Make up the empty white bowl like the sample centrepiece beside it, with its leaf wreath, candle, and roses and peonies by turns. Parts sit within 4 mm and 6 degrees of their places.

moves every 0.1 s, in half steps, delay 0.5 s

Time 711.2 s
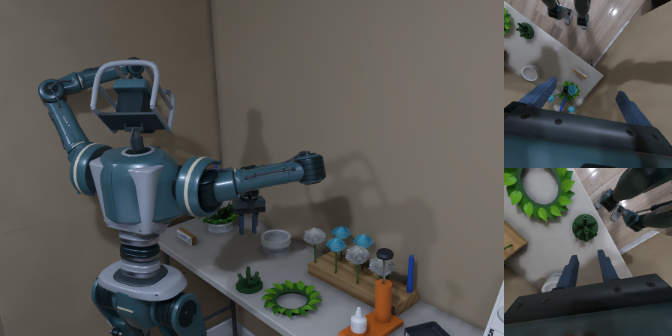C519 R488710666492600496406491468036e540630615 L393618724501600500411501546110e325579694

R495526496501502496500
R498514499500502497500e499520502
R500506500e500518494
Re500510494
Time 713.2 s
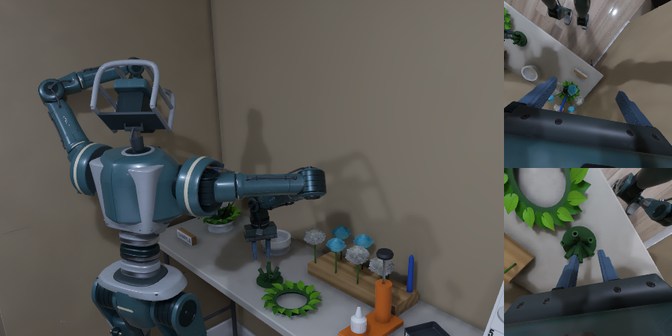C519 R500732666500600500403500478036e540641614 L393618724501600500411501546110e325578694

R513514506500498500500
R525530511
R522540509
R514544505
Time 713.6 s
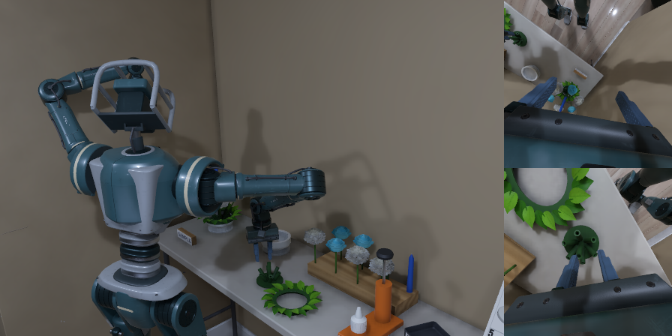C519 R501734666500600500402500479036e540642614 L393618724501600500411501546110e325578694

R506542502
R502536501
R500522500
hold
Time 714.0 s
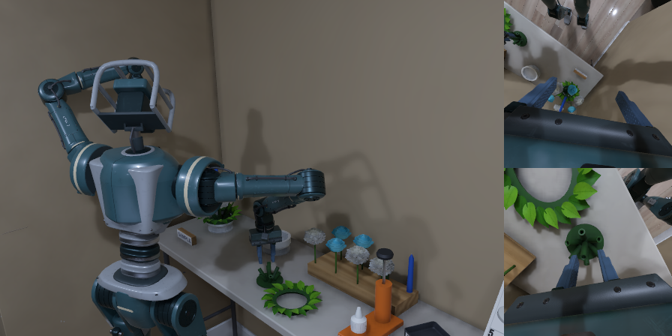C519 R504739668500600500402500478036e540643615 L393618724501600500411501546110e325578694

R500500500
R500498500500500500464
hold
hold
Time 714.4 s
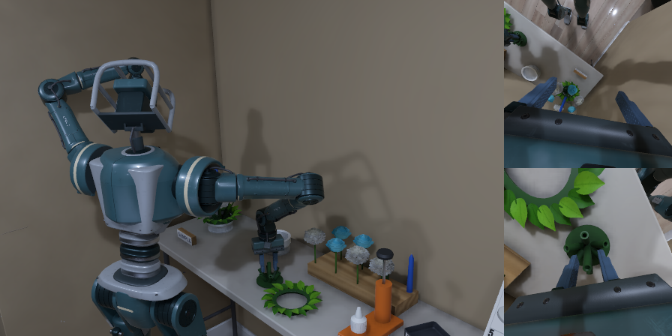C519 R505747668500600500402500478036e539647618 L393618724501600500411501546110e325578694

hold
hold
hold
hold
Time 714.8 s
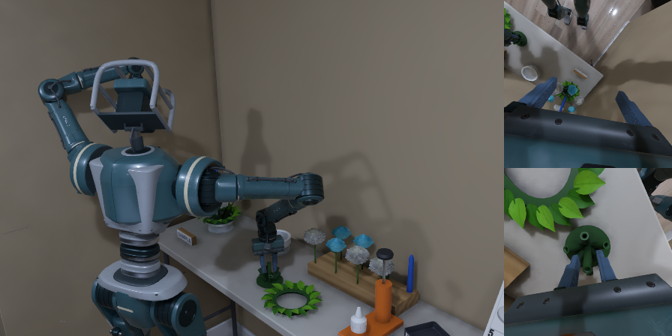C519 R505747668500600500402500478027e539647618 L393618724501600500411501546110e325578694

hold
R500482500
R500464506500502500500e503478497
R503450521500512500500
R505444539501522498500
R509450553501528498500
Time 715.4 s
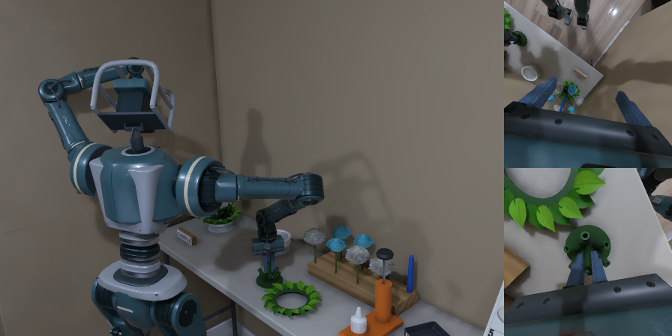C519 R505747668500600500402500478013e539647618 L393618724501600500411501546110e325578694

R508460560501532498500
R508468563501534498500
R510472562501534498500
R508474560503534497500
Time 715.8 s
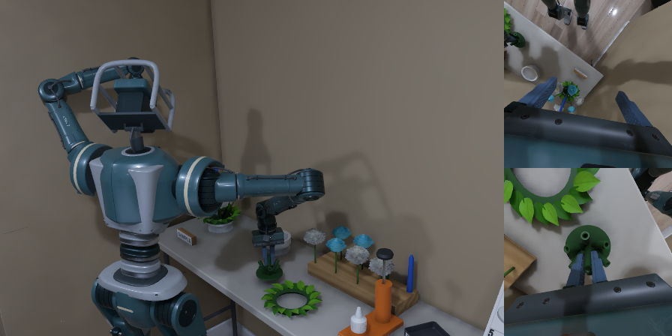C519 R505739671500600500401500484013e539644618 L393618724501600500411501546110e325578694

R508476560503534497500
R510478562503534497500
R510480562501534498500
R508480560501532498500e482490545
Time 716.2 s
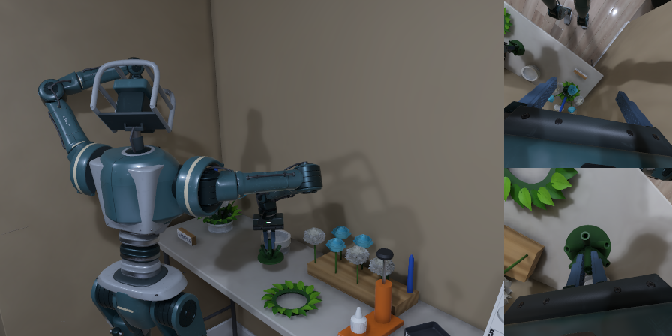C519 R507731685502600501400502509013e538641624 L393618724501600500411501546110e325578694

R508482558501530498500
R509486545501524498500
R506490529501518498500
R502496515
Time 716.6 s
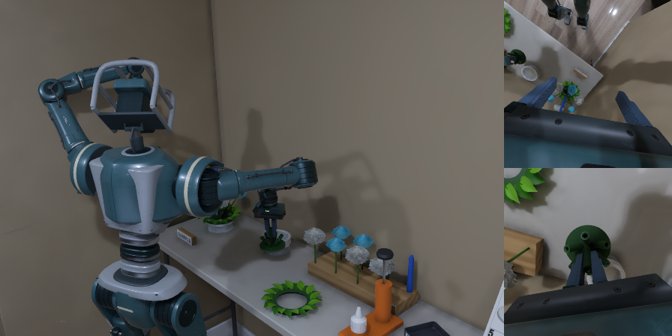C519 R509726698504600501406503535013e536640633 L393618724501600500411501546110e325578694

R499498504
hold
hold
hold
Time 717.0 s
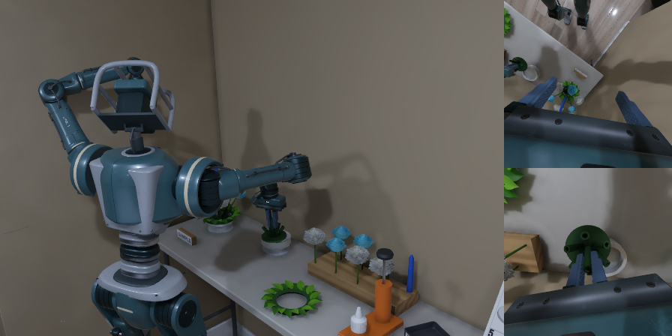C519 R511722709505600501415504553013e532639642 L393618724501600500411501546110e325579694

hold
B501499505
B504497518
B508494531
B509494533
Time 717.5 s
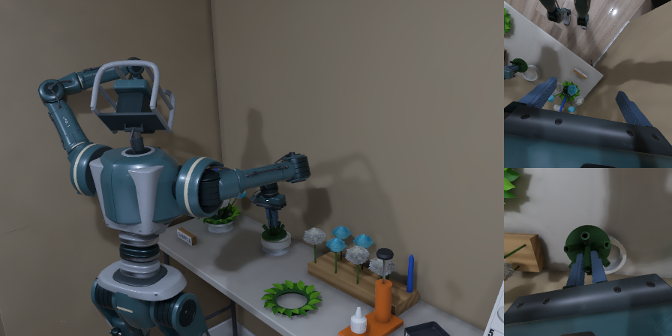C519 R511722710506600501417504555013e531639644 L393618724501600500411501546110e325579694

B506496522
hold
hold
hold
hold
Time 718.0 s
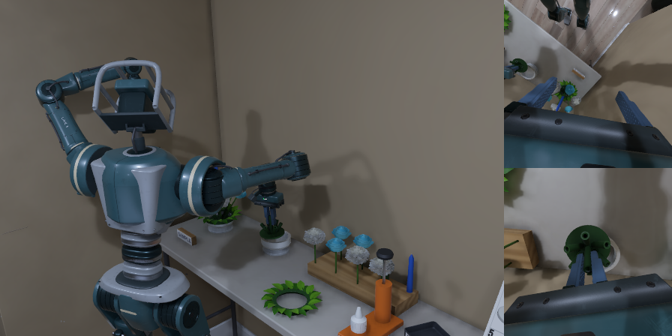C519 R509722716506600501414504551013e532639651 L389618724501600500409501541110e324579691

hold
hold
hold
R509504511500508503500
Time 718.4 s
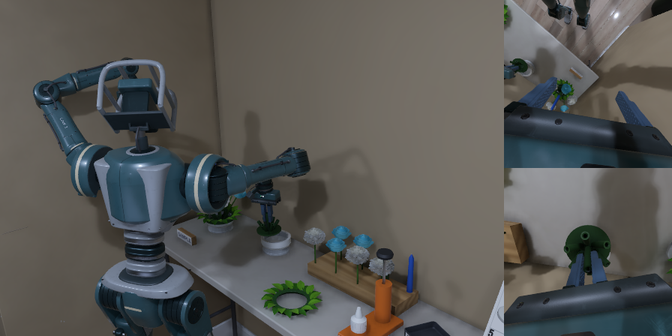C519 R506722721506600502412504547013e532639657 L387618724501600500407501537110e323579688

R521508524499518504500
R531510535499526504500
R537510540500530506500
R535508533500524506500
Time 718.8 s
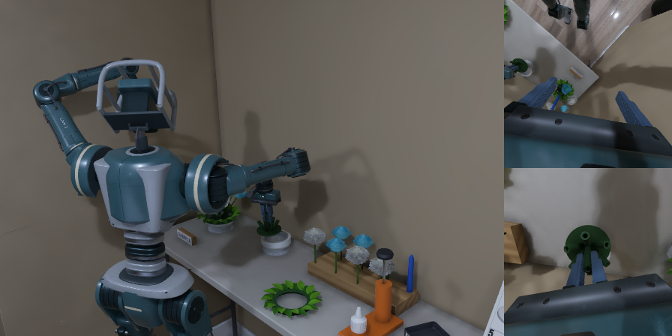C519 R506722721506600501412504547013e532639657 L387618724501600500407501537110e323579688

R526506522500516503500
R514502512502508501500
R505500504
R501498498500500500500
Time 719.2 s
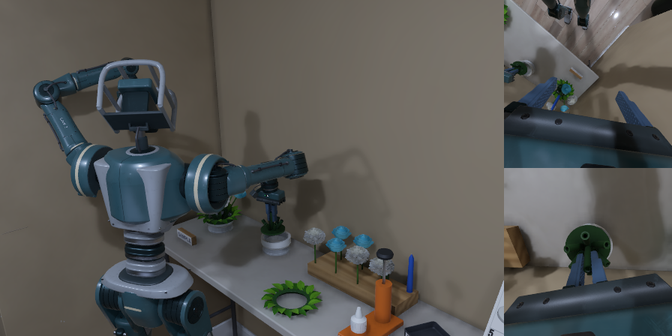C519 R512724727503600500420502560013e530641659 L387618724501600500407501537110e323579688

hold
R500500500
hold
hold
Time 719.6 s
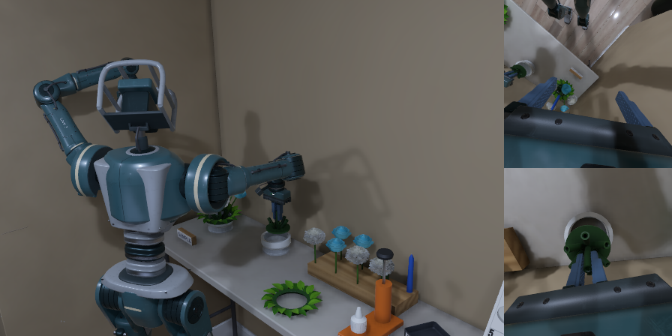C519 R516725731500600500427500568013e528644662 L387618724501600500407501537110e323579688

hold
R491512498
R484524494
R485528492501502498500
R491526495
R497524497500500500500
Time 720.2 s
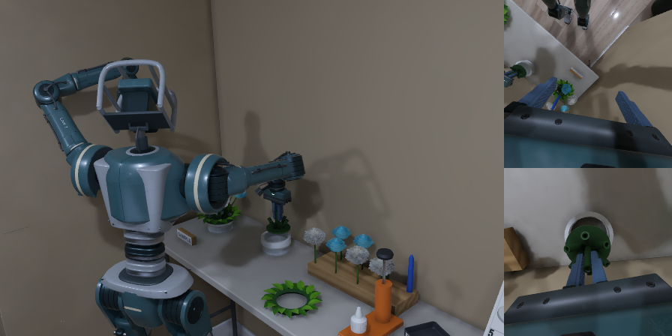C519 R516725731500600500427500568013e528644661 L387618724501600500407501537110e323579688

R500524500
R502524501
R500524500
R500522500
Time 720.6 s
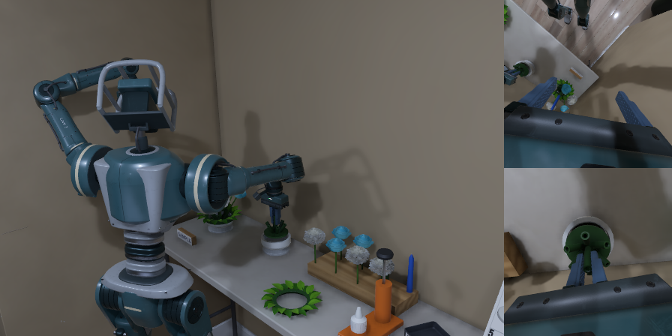C519 R514730730501600501427500569013e528646662 L387618724501600500407501537110e323579688

R500520500
R500512500
hold
hold
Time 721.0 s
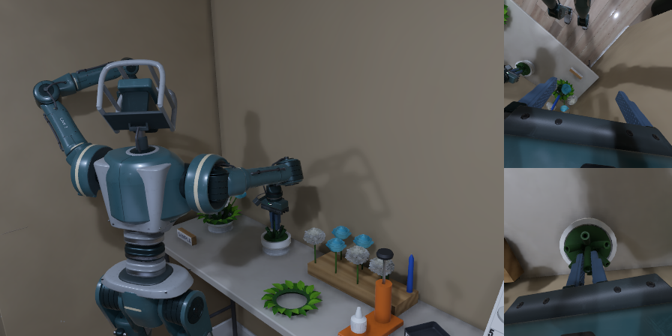C519 R514736730501600500427500569013e526649662 L387618724501600500407501537110e323579688

R500504500500500500521
hold
hold
hold
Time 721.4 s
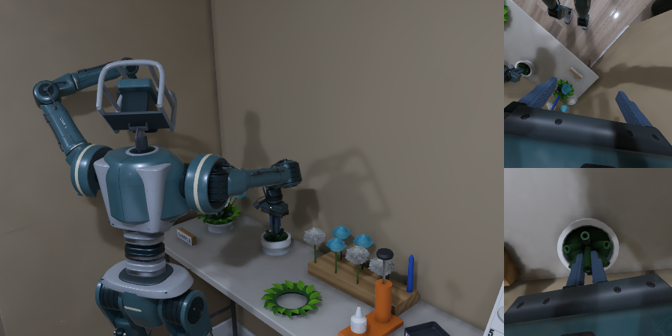C519 R514738730501600500427500569013e525651663 L387618724501600500407501537110e323579688

hold
hold
R500498500500500500539
R500488500500502500500
R500478500500506500500
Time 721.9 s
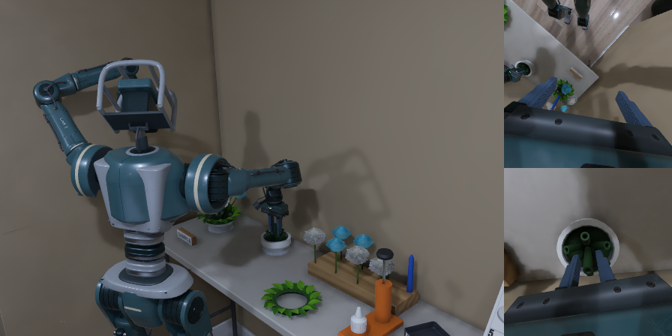C519 R514739730501600500427501569034e525651663 L387618724501600500407501537110e323579688

R500484500500514503500
R500494500500518503500
R500500500499514502500
hold
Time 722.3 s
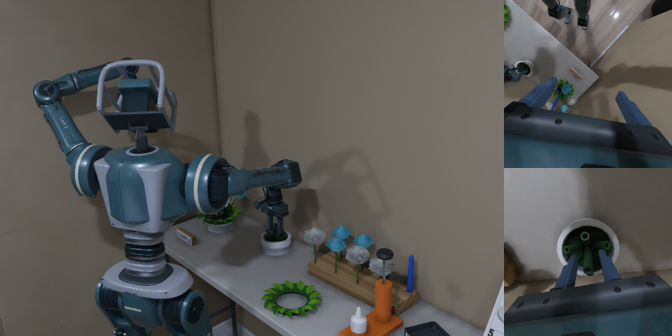C519 R514738730501600500428500569048e526651663 L387618724501600500407501537110e323579688

hold
hold
hold
R500502500
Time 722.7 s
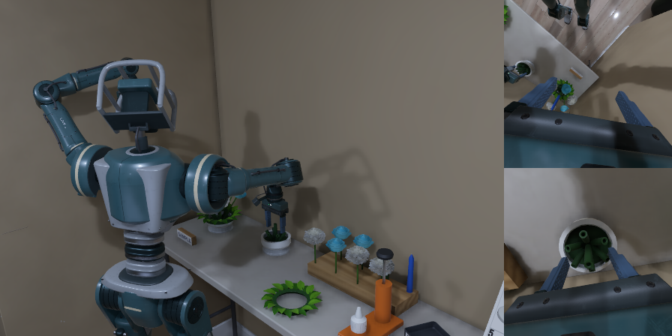C519 R514736730500600500435500576073e526650663 L387618724501600500407501537110e323579688

R500514500
R500528500
R500536500
R500538500
R500534500
R500528500
R501516498
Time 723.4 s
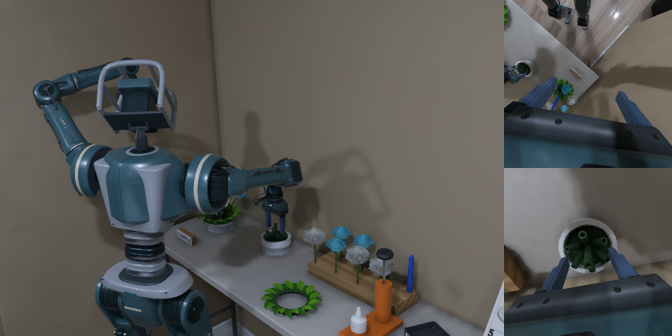C519 R514737730500600500436500577073e526651663 L387618724501600500407501537110e323579688

hold
hold
hold
R499498502501500498520
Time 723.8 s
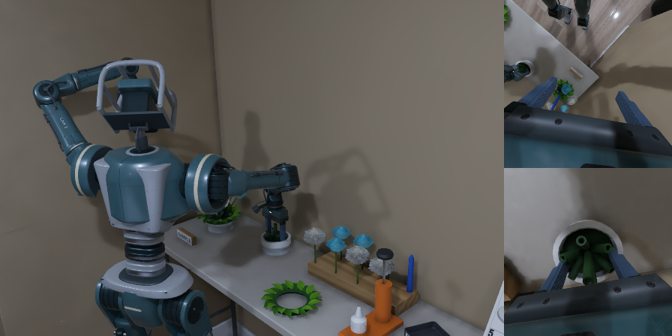C519 R514745730499600500436500576073e523655664 L387618724501600500407501537110e323579688

hold
hold
R500502500
hold
R500504500
